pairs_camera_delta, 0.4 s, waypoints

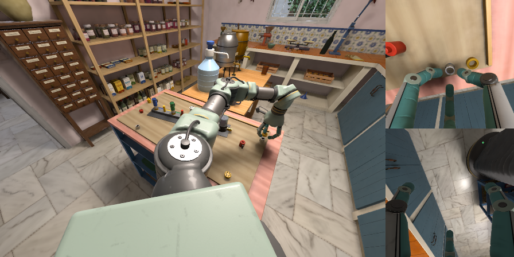R 434 493 -77, 0 73 68, -18 -67 72, 142, tips 0 -82 147, 71 41 147, -71 41 147. L 401 32 711, 0 73 68, 35 -64 68, 34, tips 0 25 147, 21 -13 147, -21 -13 146. Base. Head 80 43. Camera 578, 0 -73 -68

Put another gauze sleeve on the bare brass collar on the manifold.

R: position x=+0 y=+0 z=+0 rotation rx=+0.0 ry=+0.0 rz=+0.0 | L: position x=+0 y=+17 z=+15 grip=+1 thumb thumb_x=+0 thumb_y=+0 thumb_z=+0 index index_x=+0 index_y=+0 index_z=+0 middle middle_x=+0 middle_y=+0 middle_z=+0 | base forward=+0 left=+0 turn_left=+0.0
